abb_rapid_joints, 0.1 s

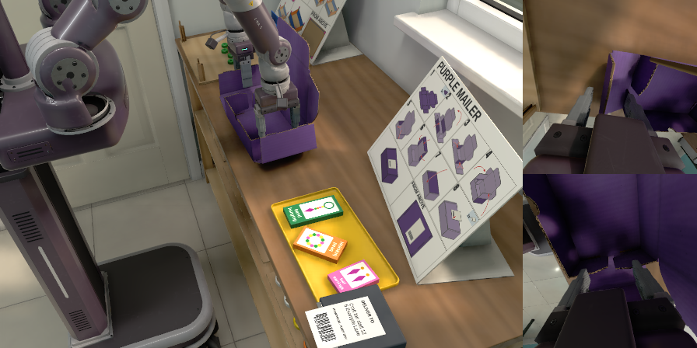R joints -14 52 20 82 0 26 -77, 489 -85 81, 1 0 -100, 100 1 1, 79. L joints 6 54 14 89 14 25 -16, 484 210 79, -1 -10 -99, 4 -99 10, 59. Torso joints 733. Base. Camera 179 -1038 793, 20 74 -65, 95 -31 -7
T_ROB_R: MoveAbsJ [-13.6,51.8,19.7,82.0,-0.1,25.8,-77.1], vmax, fine, tool0;
T_ROB_R: g_MoveTo 79.1;
T_ROB_L: MoveAbsJ [5.8,54.1,13.7,89.0,13.7,24.9,-16.1], vmax, fine, tool0;
T_ROB_L: g_MoveTo 59.5;
Set_torso [732.8];
Set_base [0.0,0.0,0.0];

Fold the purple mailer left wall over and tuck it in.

T_ROB_R: MoveAbsJ [-13.7,52.7,20.3,81.8,-0.3,24.5,-76.8], vmax, fine, tool0;
T_ROB_R: g_MoveTo 79.9;
T_ROB_L: MoveAbsJ [5.3,58.2,15.1,86.0,18.6,22.6,-20.4], vmax, fine, tool0;
